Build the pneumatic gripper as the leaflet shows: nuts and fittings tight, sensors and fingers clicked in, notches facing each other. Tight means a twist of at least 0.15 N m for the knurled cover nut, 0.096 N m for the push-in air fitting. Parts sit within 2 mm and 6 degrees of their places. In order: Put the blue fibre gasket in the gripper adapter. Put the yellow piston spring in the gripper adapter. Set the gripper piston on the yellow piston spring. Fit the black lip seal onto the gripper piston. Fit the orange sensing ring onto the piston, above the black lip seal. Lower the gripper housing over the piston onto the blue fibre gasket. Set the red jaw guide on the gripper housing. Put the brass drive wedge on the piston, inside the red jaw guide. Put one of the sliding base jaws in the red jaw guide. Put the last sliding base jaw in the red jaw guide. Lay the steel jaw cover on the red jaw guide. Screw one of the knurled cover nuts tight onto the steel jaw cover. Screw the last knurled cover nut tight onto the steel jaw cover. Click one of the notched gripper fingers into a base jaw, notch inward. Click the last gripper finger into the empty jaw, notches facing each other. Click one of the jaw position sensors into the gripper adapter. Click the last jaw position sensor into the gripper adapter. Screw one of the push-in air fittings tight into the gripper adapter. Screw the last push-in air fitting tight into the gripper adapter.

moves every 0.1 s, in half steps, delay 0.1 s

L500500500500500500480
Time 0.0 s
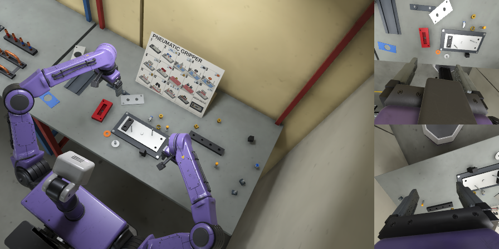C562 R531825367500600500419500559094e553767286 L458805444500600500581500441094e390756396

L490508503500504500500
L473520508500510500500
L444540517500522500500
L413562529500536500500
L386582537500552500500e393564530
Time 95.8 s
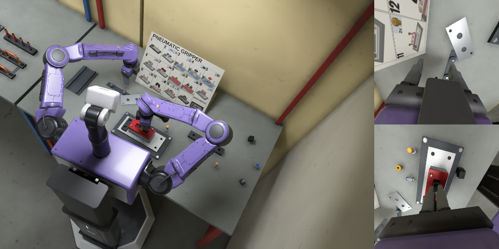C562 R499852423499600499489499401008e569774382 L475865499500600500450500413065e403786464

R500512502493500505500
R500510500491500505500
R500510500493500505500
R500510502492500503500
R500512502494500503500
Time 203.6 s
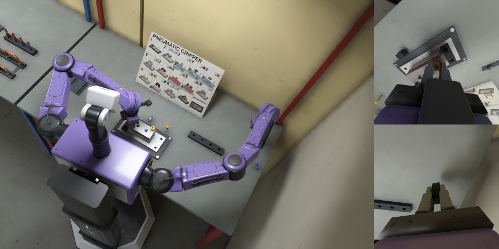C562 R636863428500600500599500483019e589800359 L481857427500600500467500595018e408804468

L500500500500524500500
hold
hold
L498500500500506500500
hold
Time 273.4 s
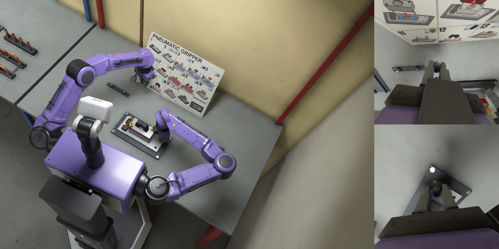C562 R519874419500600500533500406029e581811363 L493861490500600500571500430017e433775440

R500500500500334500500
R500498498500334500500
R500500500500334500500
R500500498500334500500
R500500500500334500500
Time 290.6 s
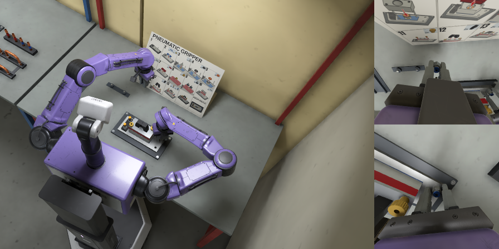C562 R519875419500600500596500529029e580804364 L493861489500600500571500430017e433775440

R500498500500332500500
R500500500500332500500e494476503
R500500500500334500500
R500500500500334500500
R500500500500334500500
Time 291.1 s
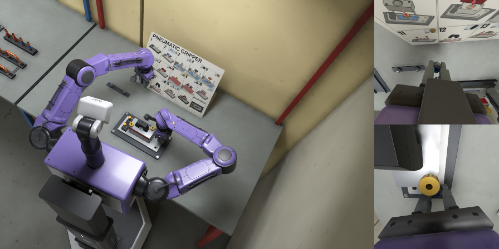C562 R519875419500600500518500598029e579798365 L493861490500600500571500430017e433775440

R500500500500334500500e496480501
R500500500500334500500
R500500500500342500500
R500498500500382500500
R498498500500428500500
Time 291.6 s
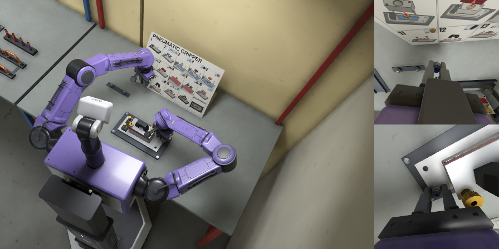C562 R519875419500600500422500563029e578794365 L493861490500600500571500430017e433775440

hold
hold
R500500500
hold
hold
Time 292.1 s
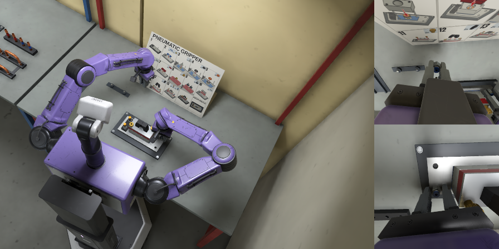C562 R519875420500600500406500535029e577793365 L493861490500600500571500430017e433775440

R500500498500500500471
hold
hold
hold
R500500500500508500500
R500500500500546500500
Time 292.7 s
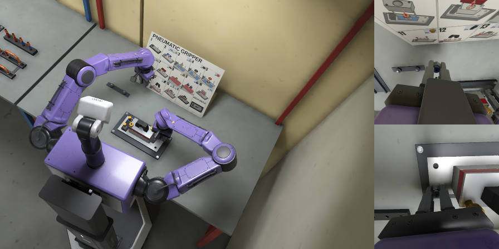C562 R519875419500600500406500535019e577793365 L493861490500600500571500430017e433775440

R500500500500590500500
R500500500500624500500e506522499
R500500500500642500500
R500500500500650500500
R498500500500652500500
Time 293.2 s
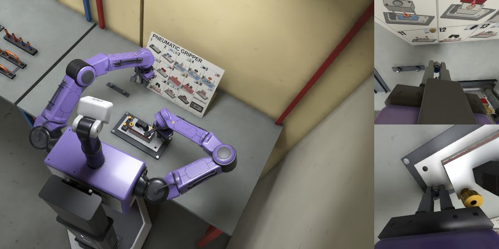C562 R519875419500600500437500578019e578795365 L493861490500600500571500430017e433775440

R498500500500654500500
R498500500500654500500
R498500500500654500500
R498500500500654500500e504528499
R498500500500654500500
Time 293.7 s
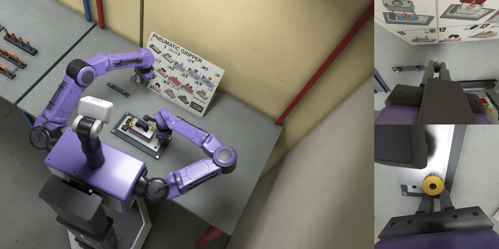C562 R519875419500600500532500595019e579799365 L493861489500600500571500430017e433775440

R498500500500654502500
R498500500500654502500
R498500500500654502500
R498500500500654500500
R500500500500650500500e505530495
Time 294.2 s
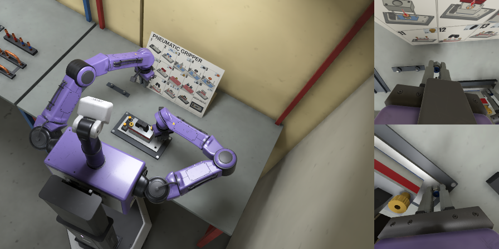C562 R519875419500600500597500523019e580804364 L493861489500600500571500430017e433775440

R500500500500630500500
R500500500500608500500
R500500500500592500500
R500500500500582500500
R500500500500578500500
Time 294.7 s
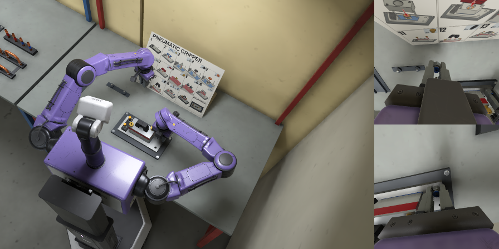C562 R519875419500600500583500444019e581808364 L493861490500600500571500430017e433775440

R500500500500576500500
R500500500500576500500
R500500500500576500500
R500500500500576500500
R500500500500576500500
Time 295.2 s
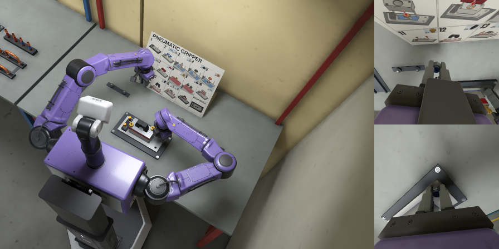C562 R519875419500600500544500410019e581811363 L493861490500600500571500430017e433775440

R500500500500576500500
R500500500500578500500
R500500500500578500500
R500500500500574500500
R500500500500562500500
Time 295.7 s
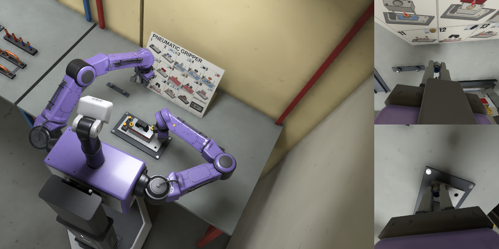C562 R519875419500600500495500400018e581813363 L493861490500600500571500430017e433775440

R500500500500546500500
R500500500500536500500
R500500500500530500500
R500500500500526500500
R500500500500498500500
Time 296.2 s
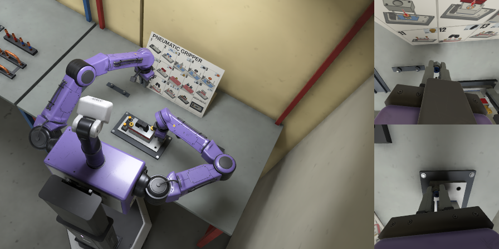C562 R519875419500600500464500407017e581815363 L493861490500600500571500430017e433775440

hold
hold
hold
hold
R500500500500512500500
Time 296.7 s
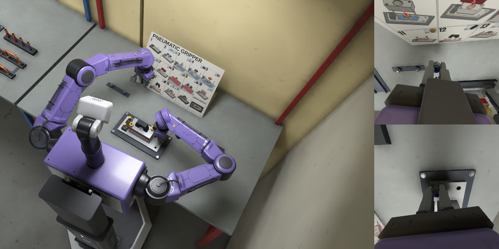C562 R519875419500600500464500407017e581815363 L493861490500600500571500430017e433775440

R500500500500524500500
R500500500500524500500
R500500500500518500500
hold
hold
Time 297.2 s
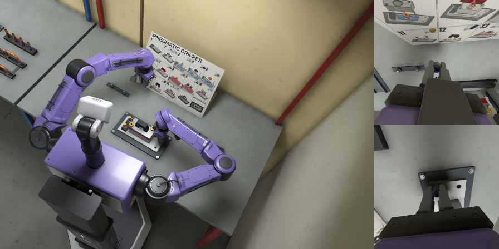C562 R519875419500600500455500411017e581815363 L493861490500600500571500430017e433775440

hold
hold
R500500500500500500513
hold
hold
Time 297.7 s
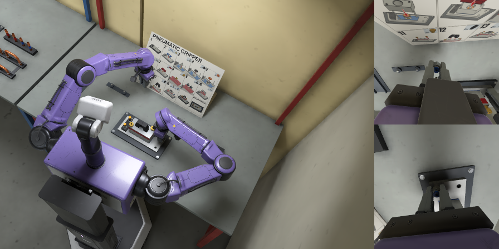C562 R519875419500600500454500411030e581815363 L493861490500600500571500430017e433775440

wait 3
R500488500
R500468500
R500434500 L503496490500498500500
R500398500 L506486471500492500500
R500378498 L514472438500484500500
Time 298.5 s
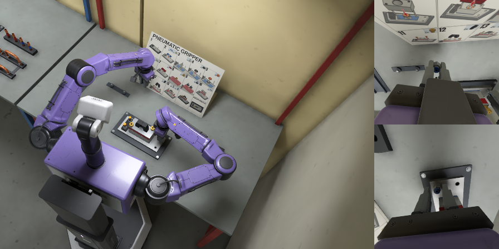C562 R519869420500600500454500411030e581814363 L493861489500600500571500430017e433775440

R500376498 L522456400500472500500
R514394498 L528444369500460500500
R536422501 L533436351500450500500
R569458505 L534434342498442500500
R598494512 L536432338498436500500e507430396
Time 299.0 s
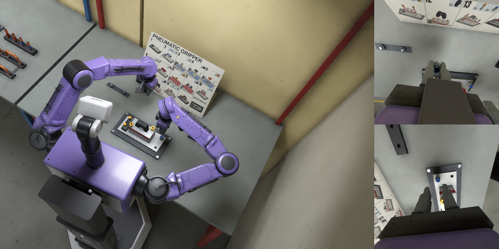C562 R522849420500600500454500411030e581804361 L498852469501600501585500447017e434763429

R625520514 L535434336498432502500e493444416
R645538518 L535438332498430502500e482456438
R658544518 L537450330498430502500e481468458
R666548517 L536466328498432500500e488480471
R667550517 L537488334498438500500e500492482
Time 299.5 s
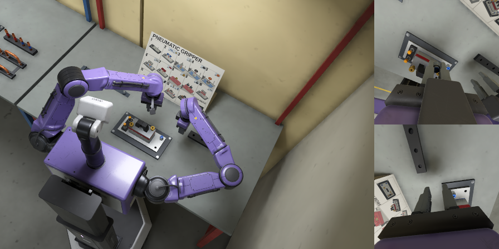C562 R546853423499600500454499411030e585805350 L505841438500600501599500489017e433752413

R667550517 L535508344498444500500e511502493
R657548516 L531530365498454500500e523514503
R639542514 L524550392498462498500e530522512
R612536512 L516564423498474498500e533530522
R586526509 L510572454498484498500e531532524
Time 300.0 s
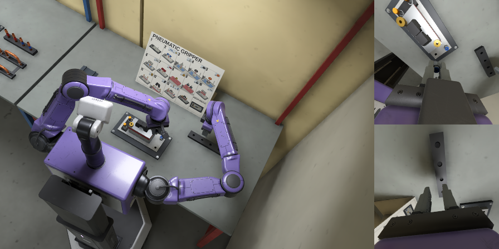C562 R576862426499600500454499411030e586807343 L511845412499600500598501522017e435752411

R557518507 L505576477e530534526
L501576490e528536531
R514504502 L499576496e527540535
L500576498e525544539
L500572500e524542533
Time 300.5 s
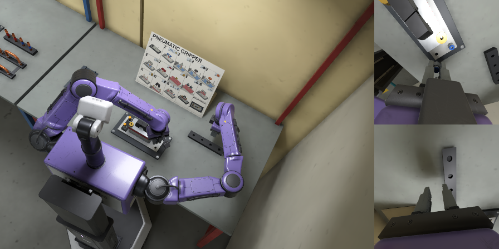C562 R585865427499600500454500411030e586808343 L512859407500600499596500527017e441759417

L500564500e522538527
L500548500e515530520
Le508520515
hold
hold
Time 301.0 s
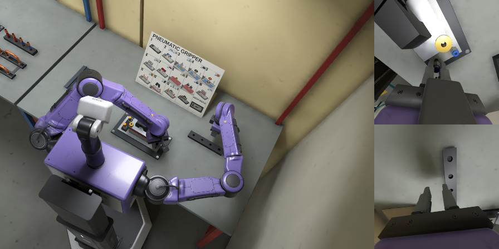C562 R585865427500600500454500411030e586808343 L512869407500600499596500527017e445766422

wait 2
L500502500
L498504500502498500500
L496508502
L496512502
L498514500
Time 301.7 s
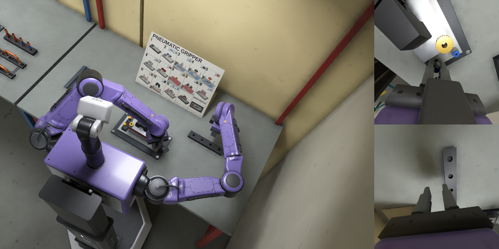C562 R585865427500600500454500411030e586808343 L512870407500600500596500527017e445766422

L498514500e505510505
L500514500e504514512
L500514500e502518518
L500514500e502518518
hold
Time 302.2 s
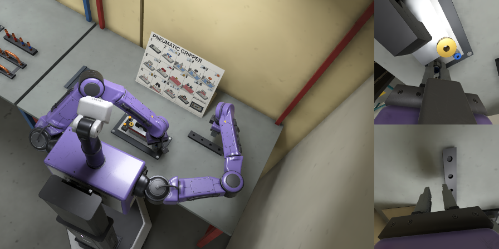C562 R585865427500600500454500411030e586808343 L512873408500600500596500527017e446768423

hold
hold
hold
L500502500500548500500
L500502500500596500500e491532541
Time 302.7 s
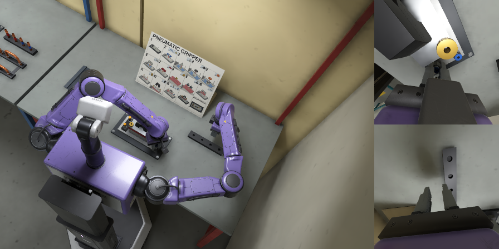C562 R585865427500600500454500411030e586808343 L512873408500600500596500527017e446769425

L500502500500636500500
L498502500500654500500e484558563
L498502500500662500500e484566563
L498502500500664500500
L498502500500664500500e487570552
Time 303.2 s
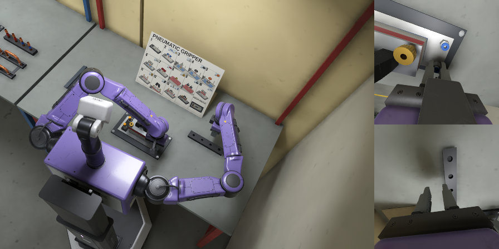C562 R585865427500600500454500411030e586808343 L512873408500600500588500453017e444777434

L498502500500664500500e488570546
L496502501500664500500e487572542
L496502501500666502500e490572536
L496502501500666500500
L496502502502666500500e491572527
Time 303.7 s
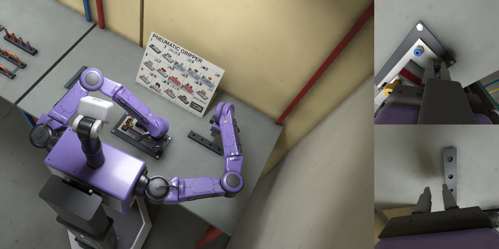C562 R585865427500600500454500411030e586808343 L512874407500600500501500400017e441789442

L496502502502664500500
L496502502502664500500e492568519
L496502502502664500500e494568515
L497502504502664500500
L497502504502664500500e495568509
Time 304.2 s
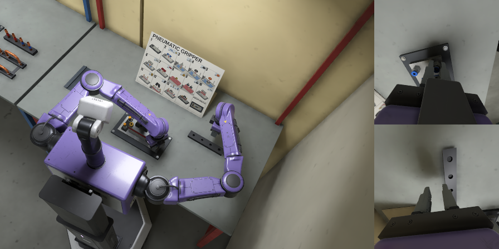C562 R585865427500600500454500411030e586808343 L512874407500600500412500452017e440802447

L499502504502664500500
L499502504502666500500e496564502
L499502504500666500500e496560501
L499502504500666500500e494566499
L501502504500664500500
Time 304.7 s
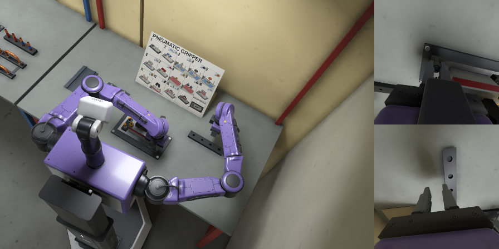C562 R585865427500600500454500411030e586808343 L512874407500600500416500554017e439814448

L501502504500664500500e497562492
L501502504500664500500
L501502504500664500500e498562488
L500502502500664500500
L500502502500664500500e498562484
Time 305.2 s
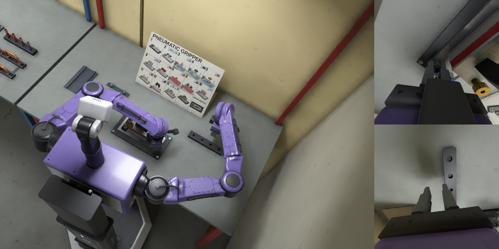C562 R585865427500600500454500411030e586808343 L512874407500600500507500600017e438824447

L500502502500658500500
L500502502500618500500
hold
L500502500500532500500
hold
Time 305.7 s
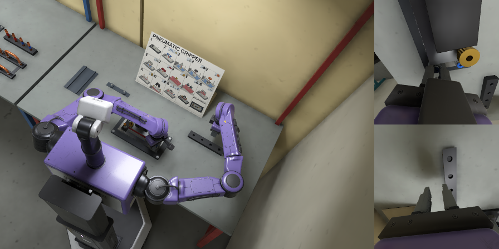C562 R585865427500600500454500411030e586808343 L512874408500600500582500557017e438833444

hold
hold
hold
L500502500500452500512e497492504
L500502500500404500500
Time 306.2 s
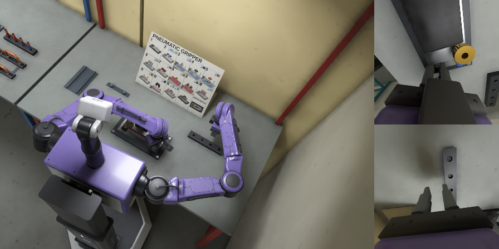C562 R585865427500600500454500411030e586808343 L512874408500600500585500553017e438833444

L500500500500362500500e500458514
L500498500500344500500
L500500500500336500500e500446514
L500500500500334500500e502442512
L500500500500334498500e499448510
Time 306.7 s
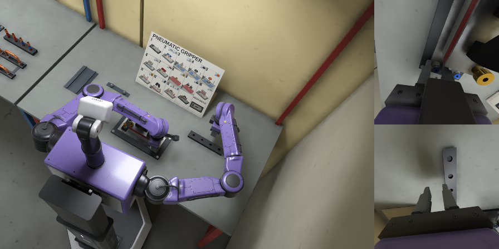C562 R585865427500600500454500411030e586808343 L512874407499600500523500597029e438826446

L500500500500334498500
L498498500500334500500e503440506
L498498500500334500500e502442504
L500498500500334500500
L500500500500334500500e506442497
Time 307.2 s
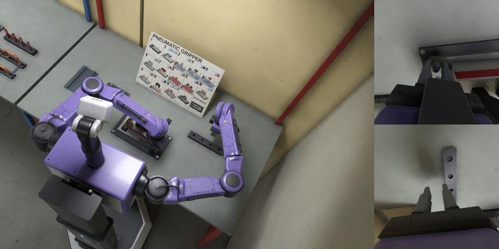C562 R585865427500600500454500411030e586808343 L512874407500600500424500565029e438815448

L500500500500334500500
L500500500500334500500e503438494
L500498502500334500500e507438489
L500500500500334500500
L500500500500334500500e504438485
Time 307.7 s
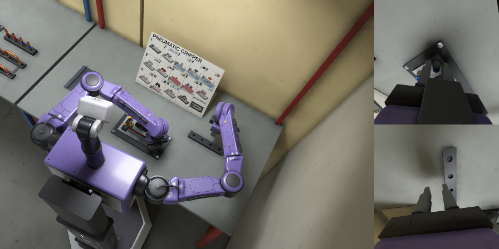C562 R585865427500600500454500411030e586808343 L512874407500600500407500463029e440803447

L500500500500332500500
L500498500500332498500e509438477
L500498500500334500500
L498498500500334498500e508434469
L498500502500334500500
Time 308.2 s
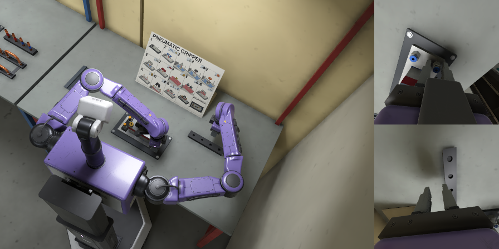C562 R585865427500600500454500411030e586808343 L512874407500600501491501400029e441791443

L500500500500334498500e511436460
L500500502500350500500
L500498500500430498500
L500500502500524500471e495514511
L500500500498604500500
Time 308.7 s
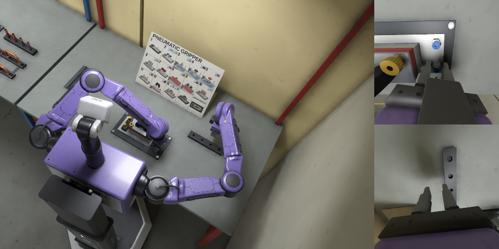C562 R585865427500600500454500411030e586808343 L512874407500600501578501437029e444779436

L498500502498644500500e485564544
L498500502500660500500e485568542
L498500502500664500500
L498500502500666500500e488574534
L498500502500668500500
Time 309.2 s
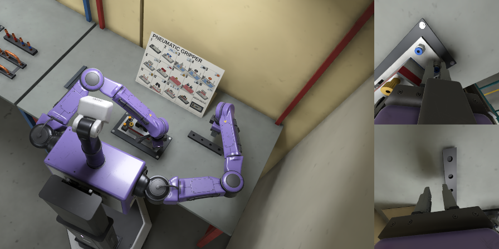C562 R585865427500600500454500411030e586808343 L512874407500600500508500400017e441789442

L498500502500666500500e493572523
L498500502500666500500
L498500502500666500500e494566515
L498500502500666500500e492566513
L498500502500666500500
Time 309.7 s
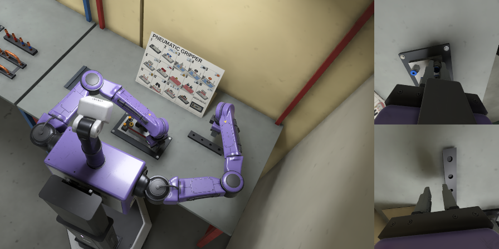C562 R585865427500600500454500411030e586808343 L512874407500600500415500447017e440802447

Re500500502 L498500502500666500500e495566507
L498500502500666500500
L498500502500666500500e496564501
L498500502500666500500e494566499
L498500502500666500500
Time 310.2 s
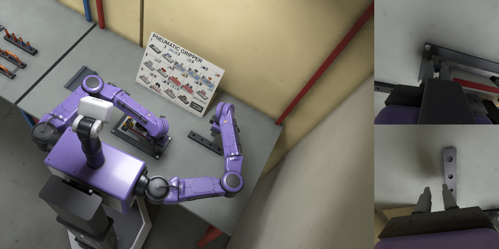C562 R585865427500600500454500411030e586808343 L512874407500600500414500551017e439814448

L498500502500666500500e493562495
L498500502500668500500
L498500502500666500500e496560488
L498500502500666500500
L498500502500666500500e498560484
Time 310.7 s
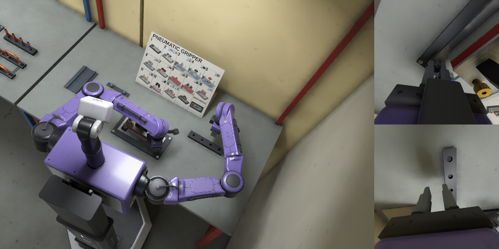C562 R585865427500600500454500411030e586808343 L512874407500600500506500600017e438825447

L498500502500658500500
L498500502500618500500
L498500502500572500500
hold
hold
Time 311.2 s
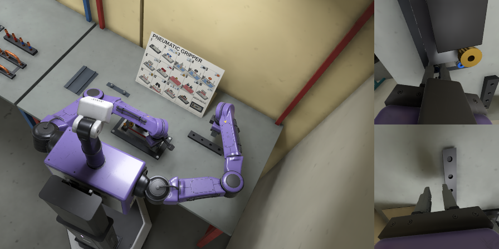C562 R585865427500600500454500411030e586808343 L512874407500600500582500557017e438834444

hold
hold
hold
L498500502500500500500
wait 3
L498500502500450500512
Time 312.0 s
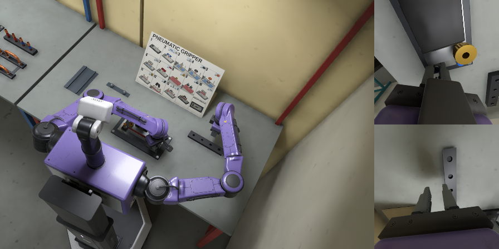C562 R585865427500600500454500411030e586808343 L512874407500600500585500552017e438834444

L498500502500400500500e502464512
L498500500500360500500
L500500498500342500500e502448514
L500500498500336500500
L500500500500334500500e503446510
